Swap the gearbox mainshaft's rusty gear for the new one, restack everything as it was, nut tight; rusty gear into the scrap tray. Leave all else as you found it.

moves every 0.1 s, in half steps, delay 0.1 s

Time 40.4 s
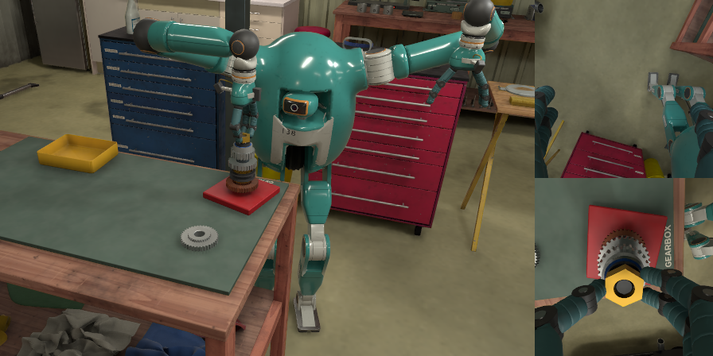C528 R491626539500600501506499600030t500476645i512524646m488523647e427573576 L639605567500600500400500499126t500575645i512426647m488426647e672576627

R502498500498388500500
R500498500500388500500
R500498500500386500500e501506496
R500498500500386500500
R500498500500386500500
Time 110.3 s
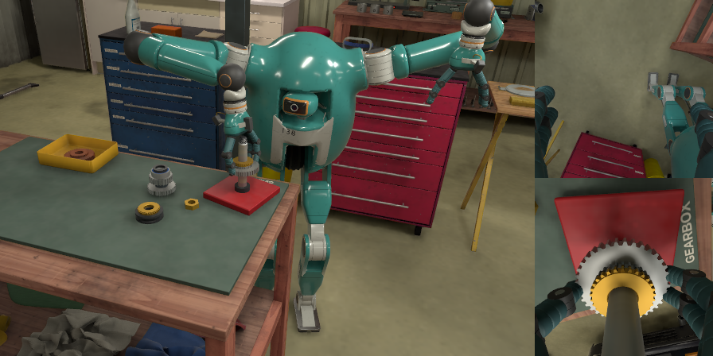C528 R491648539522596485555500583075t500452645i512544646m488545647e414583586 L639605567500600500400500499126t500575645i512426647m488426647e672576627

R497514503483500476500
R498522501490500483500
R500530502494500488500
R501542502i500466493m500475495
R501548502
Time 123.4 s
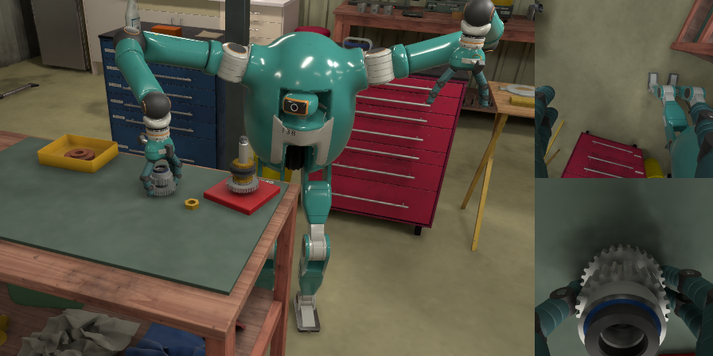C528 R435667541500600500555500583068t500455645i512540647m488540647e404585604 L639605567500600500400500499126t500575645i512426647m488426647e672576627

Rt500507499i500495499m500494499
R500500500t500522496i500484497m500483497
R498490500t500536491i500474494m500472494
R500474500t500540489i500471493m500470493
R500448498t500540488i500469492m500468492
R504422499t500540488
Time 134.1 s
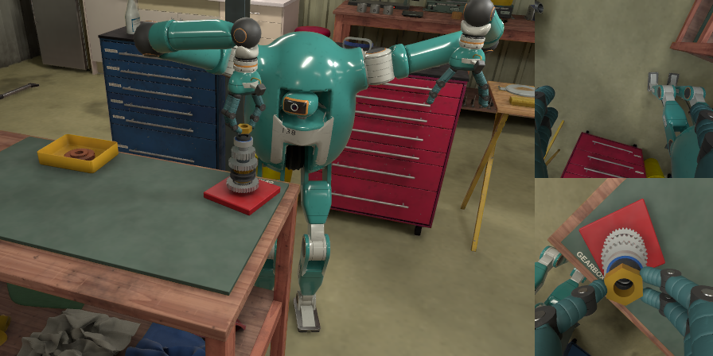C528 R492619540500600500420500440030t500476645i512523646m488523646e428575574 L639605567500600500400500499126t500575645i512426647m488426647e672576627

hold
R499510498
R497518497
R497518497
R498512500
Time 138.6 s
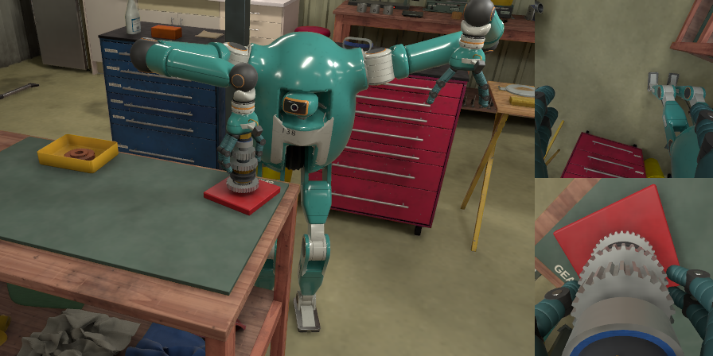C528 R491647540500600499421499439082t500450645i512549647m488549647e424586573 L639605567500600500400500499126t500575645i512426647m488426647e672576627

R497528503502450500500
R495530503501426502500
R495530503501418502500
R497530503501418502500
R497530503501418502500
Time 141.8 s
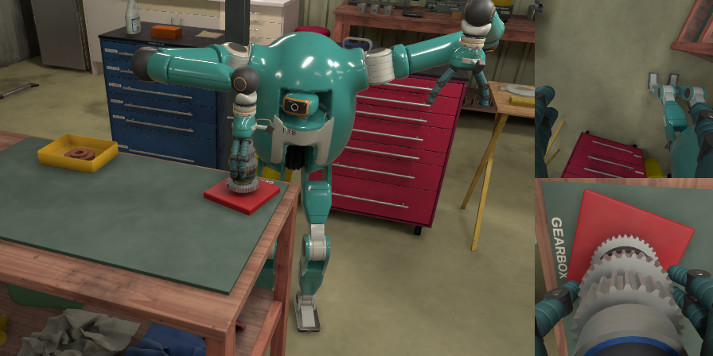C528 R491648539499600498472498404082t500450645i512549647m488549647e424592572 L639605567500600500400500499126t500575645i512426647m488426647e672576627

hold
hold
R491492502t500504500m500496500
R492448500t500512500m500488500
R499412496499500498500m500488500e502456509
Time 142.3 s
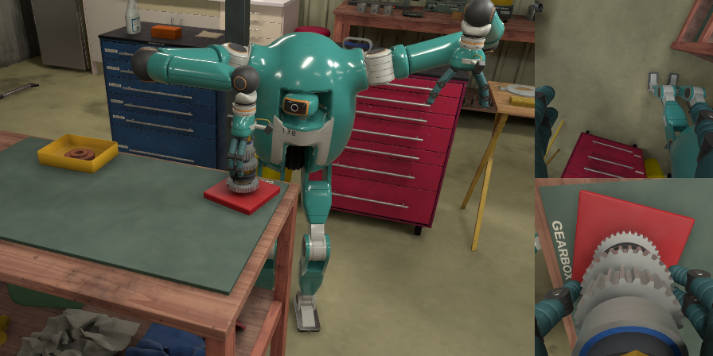C528 R490644539499600501471500404076t500454645i512549647m488545647e424590572 L639605567500600500400500499126t500575645i512426647m488426647e672577627

R502404499m500488500
R504428501t500508500m500488500
R502454499t500511500m500488500
R501476496t500511500m500488500
R500488498t500512500m500488500
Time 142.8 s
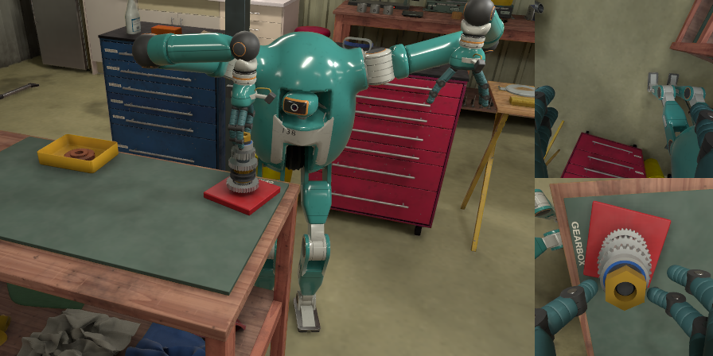C528 R491626539500600500471500404051t500470645i512549647m488527647e426582573 L639605567500600500400500499126t500575645i512426647m488426647e672576627

Rt500512500m500488500
R500500500500506500500t500512500m500497500
R500500500500546500500t500502499i500497500m500497498
R500502498500590500500t500505497i500493500m500492497
R500504498500608500500t500509496i500490500m500487496e501486504
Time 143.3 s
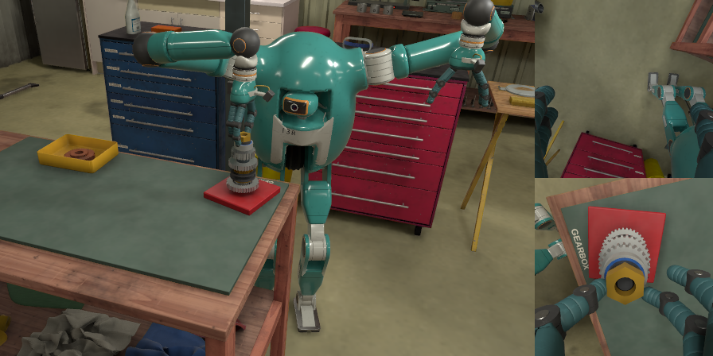C528 R491625539500600500440500420042t500476646i512547647m488523647e427581573 L639605567500600500400500499126t500575645i512426647m488426647e672576627

R500502498500612500500t500510496m500489497
R501502496500612500500t500513496i500492500m500489497
R499502496500612498500t500514496e501484506
R499502496500614500500
R497502495500616500500
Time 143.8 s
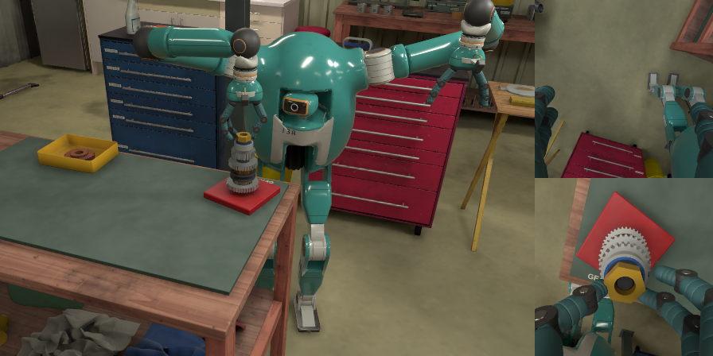C528 R492625540500600500401500512034t500477645i512537647m488520646e427577574 L639605567500600500400500499126t500575645i512426647m488426647e672576627

R495502495500614500500m500489497
R495502497500614500500t500512496
R495502497500614500500e498484508
R492502498500614500500
R492502500500614502500
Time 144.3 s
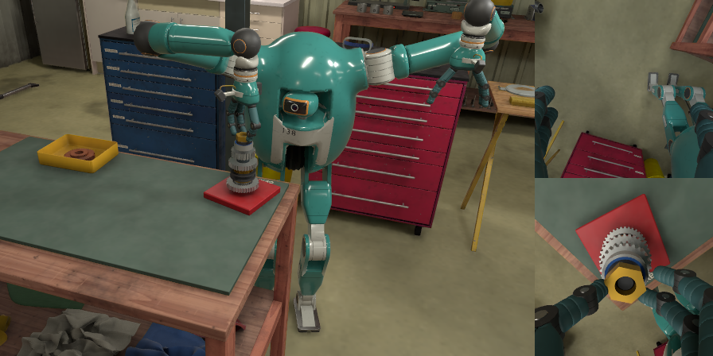C528 R492625539501600500463501593034t500477645i512536647m488520647e427574576 L639605567500600500400500499126t500575645i512426647m488426647e672576627

R494502501501612502500
R493502503502612500500e500486508
R493502503500614500500
R495502505500614500500
R495502505500614500500e500486508
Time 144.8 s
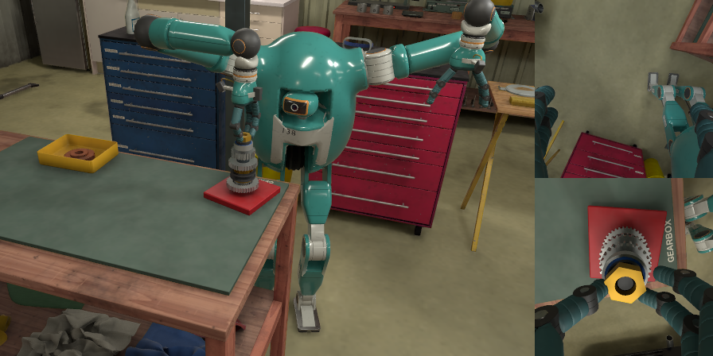C528 R492625538500600499562500578034t500477645i512536647m488520647e427570577 L639605567500600500400500499126t500575645i512426647m488426647e672576627

R497502505502614500500
R497502505502614500500
R499502506502612500500
R501502506500606500500e504482507
R501502506500564500500
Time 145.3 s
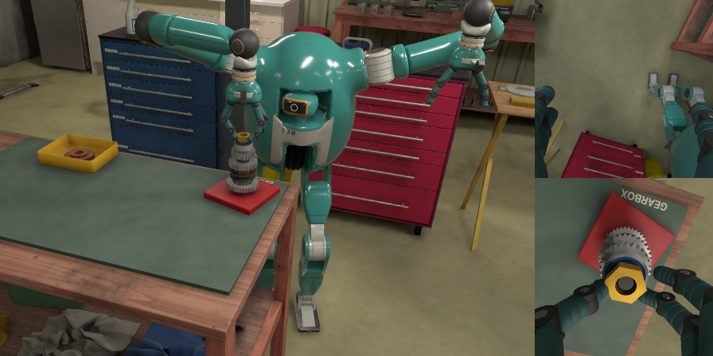C528 R491625539500600499599500485033t500478645i512536647m488521647e428567578 L639605567500600500400500499126t500575645i512426647m488426647e672576627

R503500505502522500500
R503500505502504500500
hold
hold
R501502502t500509498m500491498
R500502500t500503499m500497499
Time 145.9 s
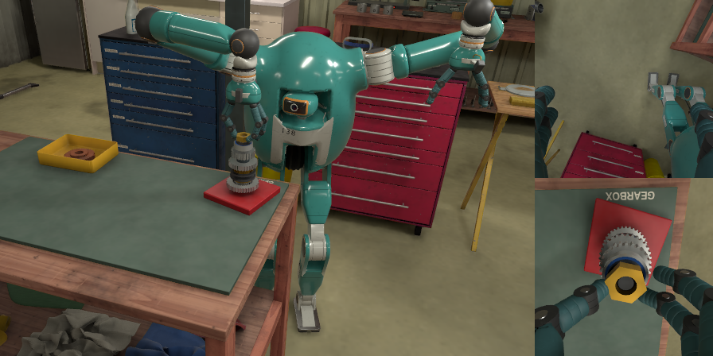C528 R491625539500600499597500474033t500478645i512536647m488521647e428566579 L639605567500600500400500499126t500575645i512426647m488426647e672576627

Rt500499500i500501500m500501500
R500502500500490500500t500498500i500503500m500502500
R502502500500450500500t500497500i500504500m500503500
R501502502500410500500t500496500i500504500m500504500
R501500502502392500500i500501500
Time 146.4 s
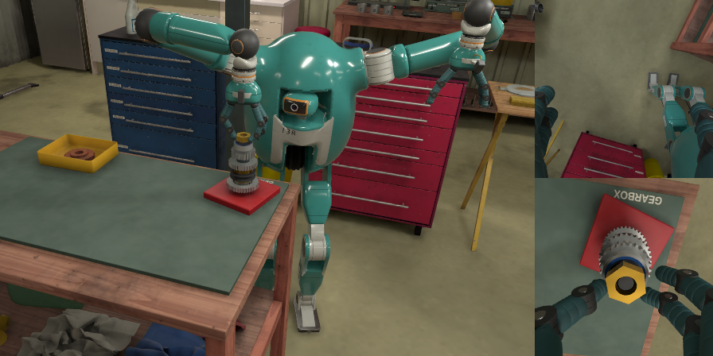C528 R491626539500600500598500520042t500474646i512540647m488526647e428568578 L639605567500600500400500499126t500575645i512426647m488426647e672576627

R500500502500390502500i500497500e499512494
R501500502500388500500t500496500i500495500m500505500
R501500502500390500500i500493500
R500500500500390500500t500497500i500493500e499510496
R500500500500388500500
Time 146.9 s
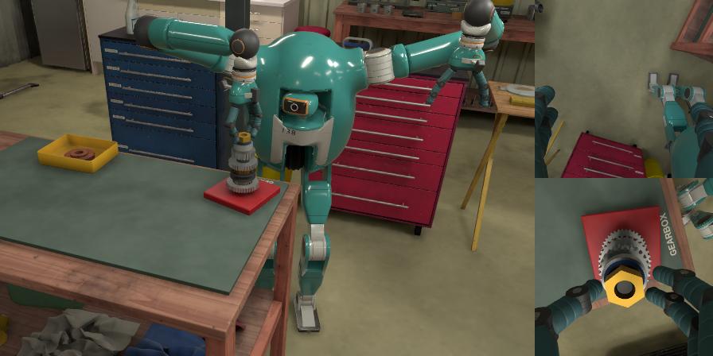C528 R491625539500600500541500591045t500470646i512533647m488530647e427571577 L639605567500600500400500499126t500575645i512426647m488426647e672576627

R502500500500388500500
R500502500500388502500e499510494
R500500500500390502500
R500498500500390500500
R500500500500390500500
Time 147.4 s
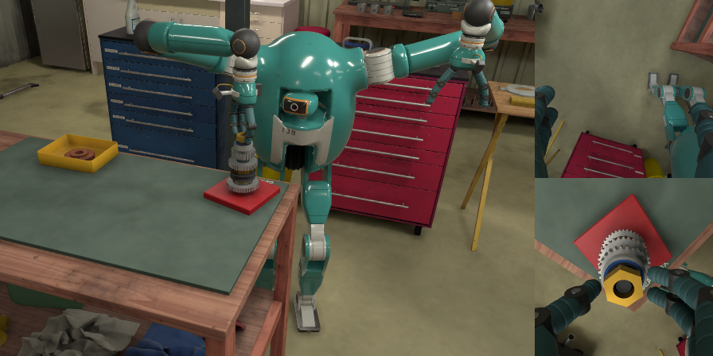C528 R491625539500600500442500581044t500469646i512531647m488531647e427575575 L639605567500600500400500499126t500575645i512426647m488426647e672576627

R500500500500388500500e496508499
R500502500500388500500
R500500500500388500500
R500500500500388500500
R500500500500388500500
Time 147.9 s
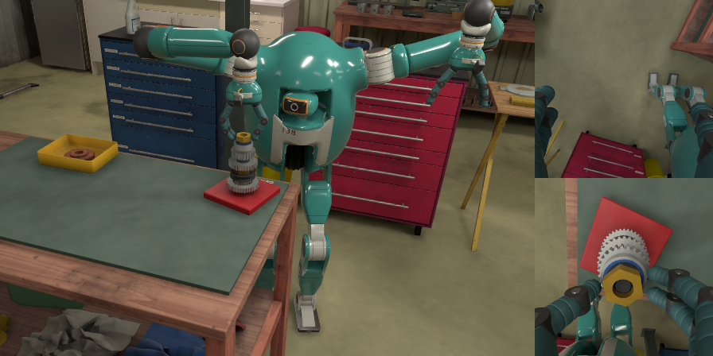C528 R491625539500600500401500490044t500469646i512531647m488531647e426578574 L639605567500600500400500499126t500575645i512426647m488426647e672576627

R500502500500390500500e501508496
R500500500500388500500
R500498500500388500500
R500500500500388500500
R500502500500388500500e501510496
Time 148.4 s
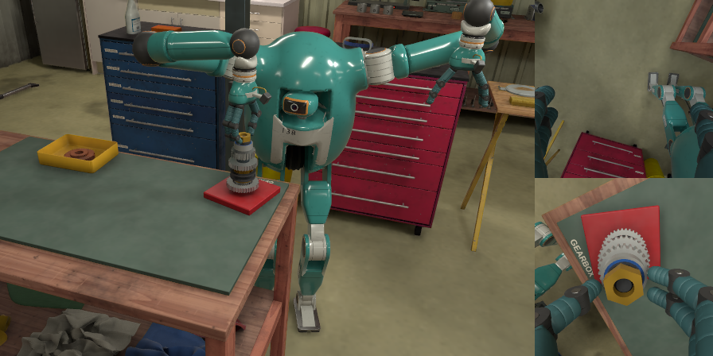C528 R491625539500600500469500405044t500469646i512531647m488531647e427582573 L639605567500600500400500499126t500575645i512426647m488426647e672576627

R500500500500390500500
R500500500498390500500
R500502500500396500500
R500500500500436500500
R500500500500478500500
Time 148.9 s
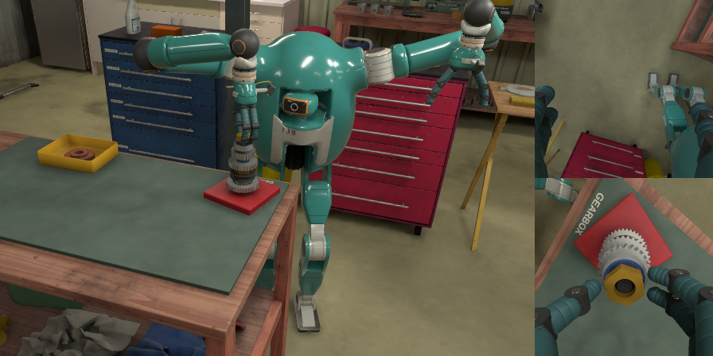C528 R491625539500600500547500412044t500469646i512531647m488531647e427585571 L639605567500600500400500499126t500575645i512426647m488426647e672576627

R500500500
hold
R500500500500500500500t500504500i500496500m500495500
Rt500512500i500488500m500487500
R500498500t500512500i500488500m500487500
Rt500512500i500487500m500488500
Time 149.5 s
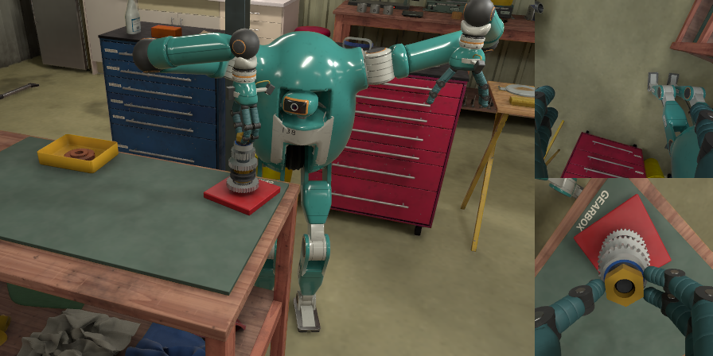C528 R491625539500600500548500412031t500476646i512524647m488524648e427585571 L639605567500600500400500499126t500575645i512426647m488426647e672576627

R500500500500508500500t500503498i500498499m500496498
R500500500500546500500t500508496i500495497m500493496e499488504
R500502500500588500500t500513494i500492496m500490495
R502500500500608500500
R502498500500614500500t500513496i500492498m500491498
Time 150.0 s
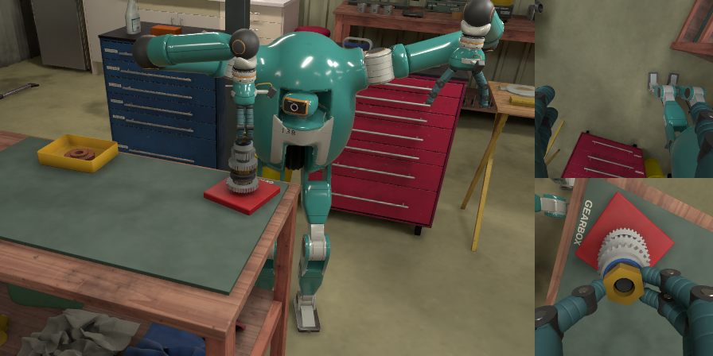C528 R491626539500600500495500400029t500476645i512523646m488522646e427583572 L639605567500600500400500499126t500575645i512426647m488426647e672576627

R502498499500614500500e501480506
R502498499500612500500
R502498499498612500500m500492498
R501498496498614500500
R501498496500612498500
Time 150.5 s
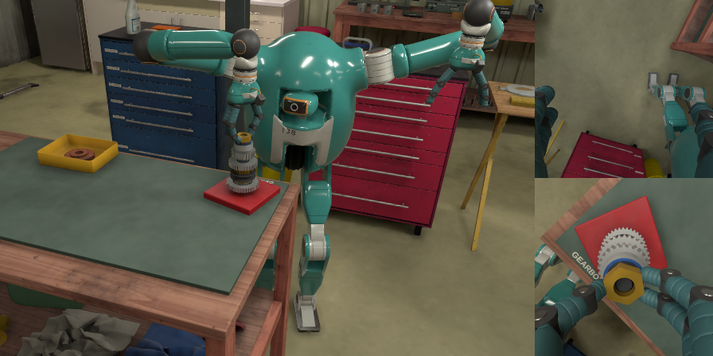C528 R491626540499600500406500466029t500476645i512523646m488521646e427579573 L639605567500600500400500499126t500575645i512426647m488426647e672576627

R501498496500612498500e501482506
R499498496498612500500
R499498496498614500500
R497498495500614500500
R497498497500612500500
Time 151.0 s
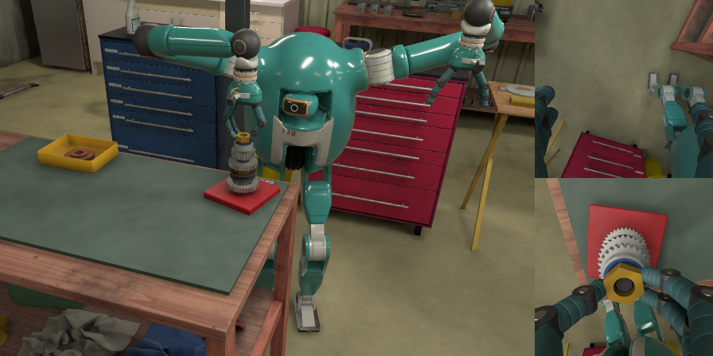C528 R492626539500600500424500565029t500476645i512523646m488521646e427576575 L639605567500600500400500499126t500575645i512426647m488426647e672577627

R497498497500612500500e498482508
R497498497500614500500
R496498499500614500500
R496498499500612500500
R496498499500612500500e502482509
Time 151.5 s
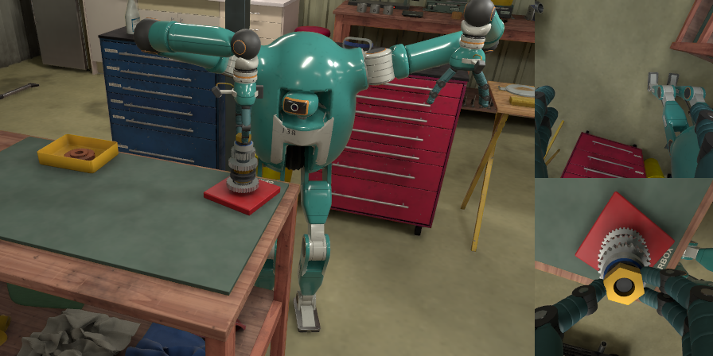C528 R492626539500600500509500600029t500476645i512523647m488522647e427573576 L639605567500600500400500499126t500575645i512426647m488426647e672576627

R496498501500612502500
R496498501500614502500
R496500501500614500500
R497498503500614500500
R497498503500612500500e500486508
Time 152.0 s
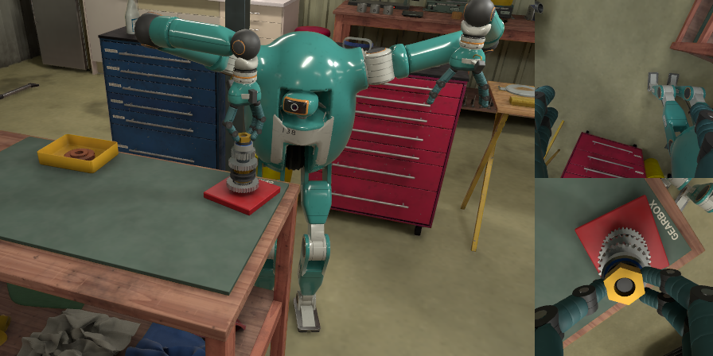C528 R491626539500600500591500541028t500477645i512523647m488522647e428569577 L639605567500600500400500499126t500575645i512426647m488426647e672576627

R497498503500612500500
R499498504500604500500
R500498502500566500500
hold
R501498502500504500500
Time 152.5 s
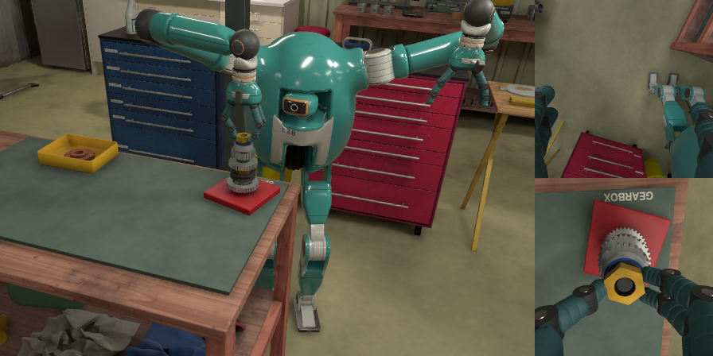C528 R491626539500600500596500471028t500477645i512523647m488522647e428567578 L639605567500600500400500499126t500575645i512426647m488426647e672576627

Rt500511496m500493498
Rt500513496i500491497m500492498
Rt500510497i500493498m500494498
Rt500503499i500498499m500498499
R500500500500498500500t500499500i500501500m500501500
Rt500498500i500502500m500502500
R500500500500492500500t500497500i500503500m500503500
R500500500500454500500t500496500i500504500m500504500e500500500
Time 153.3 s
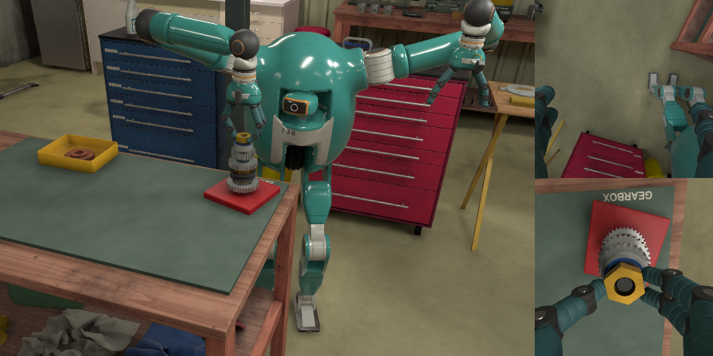C528 R491626539500600500596500472032t500475646i512525647m488524647e428567578 L639605567500600500400500499126t500575645i512426647m488426647e672576627

R502500500500414500500t500494500i500505500m500508500
R501500502500396502500
R500500502500392502500m500503500
R500498500500390500500e499510496
R500500500500388500500
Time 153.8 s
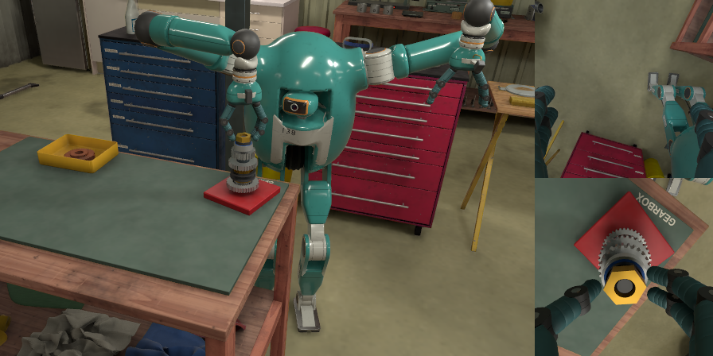C528 R491626539500600500585500552045t500469646i512530647m488531647e428570577 L639605567500600500400500499126t500575645i512426647m488426647e672576627

R500500502500390500500
R500500502500392500500
R500500500500392502500e501506496
R500500498500390502500
R500500500500390500500
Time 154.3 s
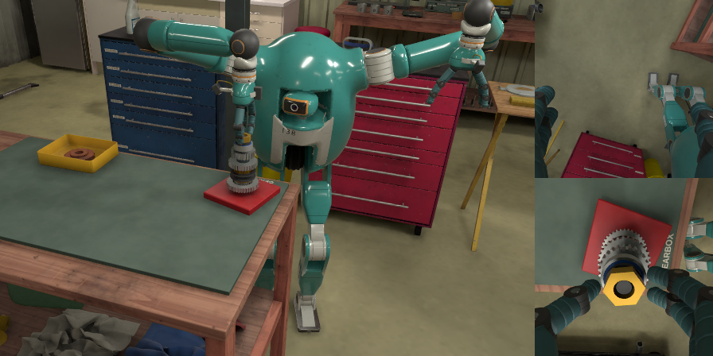C528 R491625539500600500489500599045t500468646i512530647m488531647e427573576 L639605567500600500400500499126t500575645i512426647m488426647e672576627

R500502500500390500500
R500500500500390500500
R500498500500390500500e501506496
R500500500500390500500
R500500500500390500500
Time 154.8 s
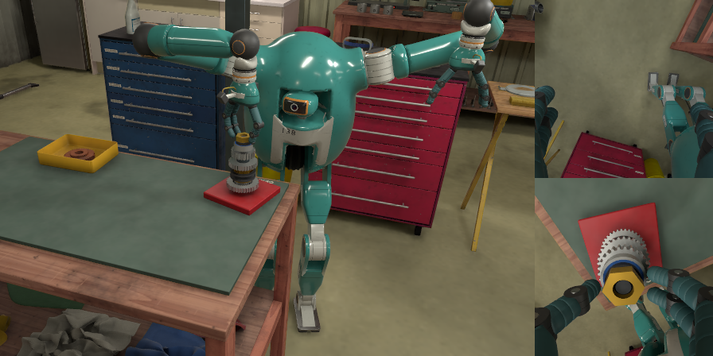C528 R491626539500600500409500541045t500468646i512530647m488531647e427576575 L639605567500600500400500499126t500575645i512426647m488426647e672577627

R500500500500390500500
R500500500500390500500e501508496
R500500500500390500500
R500500500500390500500
R500502500500390500500
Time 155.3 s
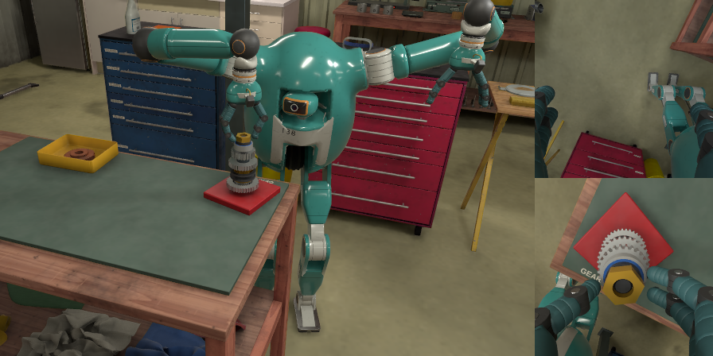C528 R491626539500600500412500452045t500468646i512530647m488531647e427580573 L639605567500600500400500499126t500575645i512426647m488426647e672576627

R500500500498388500500e501510496
R500500500498390500500
R500498500500390500500
R500500500500392502500
R500500500500400500500e500506498
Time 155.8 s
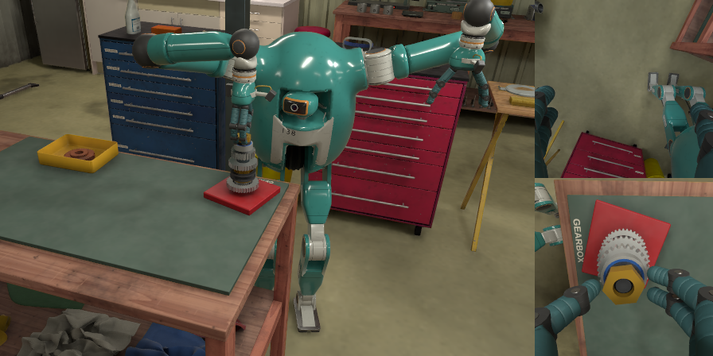C528 R491625539500600500498500400045t500468646i512530647m488531647e427584572 L639605567500600500400500499126t500575645i512426647m488426647e672576627

R500500500500436500500
R500500500500476500500
hold
hold
Rt500505500i500495500m500495500
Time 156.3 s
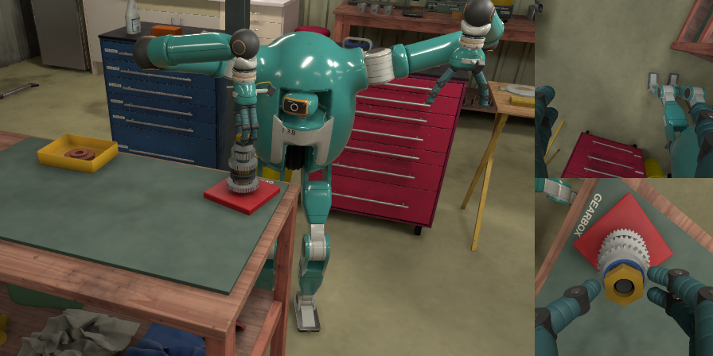C528 R491626539500600500536500407045t500468646i512530647m488531647e427584572 L639605567500600500400500499126t500575645i512426647m488426647e672576627

R502500500t500512500i500488500m500488500
Rt500513500i500488500m500488500
R500500500500508500500t500512500i500488500m500488500
R500500500500546500500t500504498i500498499m500498499
R500502500500586500500t500508496i500495497m500494497
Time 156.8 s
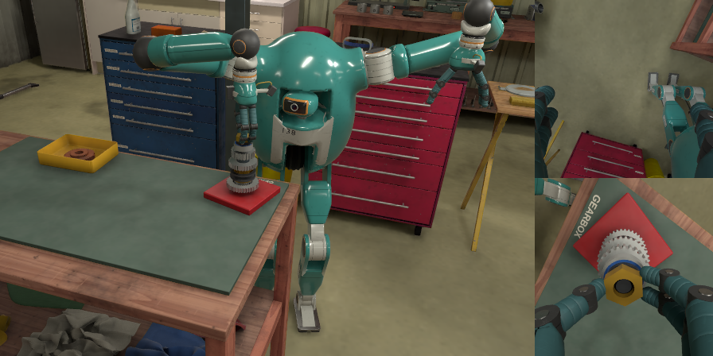C528 R491625539500600500522500402031t500475647i512523648m488524648e427583572 L639605567500600500400500499126t500575645i512426647m488426647e672576627

R500502500500606500500t500512494i500492496m500491496
R500500500500610500500e499486506
R500500500500610500500t500514496i500490497m500489497
R500500500500610500500
R500500500500610498500e501482506
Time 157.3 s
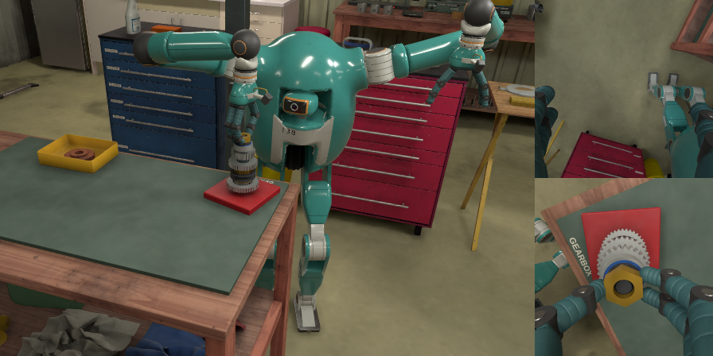C528 R491626539500600500421500438030t500476646i512523647m488523647e427581573 L639605567500600500400500499126t500575645i512426647m488426647e672576627

R500500500500610498500
R500500500500610500500
R500500500500610500500
R500500500500608500500
R500500500500608500500e501484506
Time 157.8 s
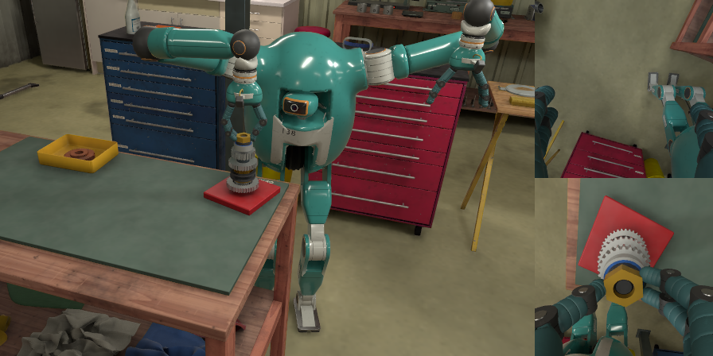C528 R491626539500600500403500526030t500476646i512523647m488523647e427577574 L639605567500600500400500499126t500575645i512426647m488426647e672576627

R500500500500612500500
R500500500500610500500
R500500500500610500500
R500500500500612500500
R500500500500610500500e501482506
